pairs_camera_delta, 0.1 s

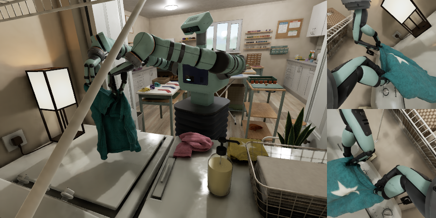R -270 -94 606, -5 99 13, -8 12 -99, 0, tips 13 28 104, 19 39 105, 4 39 105. L -170 -62 587, -6 99 13, 98 4 18, 0, tips 13 -32 105, 18 -44 106, 2 -41 106. Base. Camera 470, -6 -93 -35

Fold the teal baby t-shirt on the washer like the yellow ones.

R: position x=-2 y=+1 z=-1 rotation rx=-0.2 ry=-0.1 rz=+0.3 thumb thumb_x=+3 thumb_y=+23 thumb_z=-10 index index_x=-3 index_y=-16 index_z=-8 middle middle_x=+0 middle_y=-8 middle_z=-5 | L: position x=+0 y=+2 z=-1 rotation rx=+0.0 ry=-0.5 rz=-0.2 thumb thumb_x=+3 thumb_y=-28 thumb_z=-13 index index_x=-2 index_y=+19 index_z=-9 middle middle_x=+2 middle_y=+11 middle_z=-6 | base forward=+0 left=+0 turn_left=+0.0
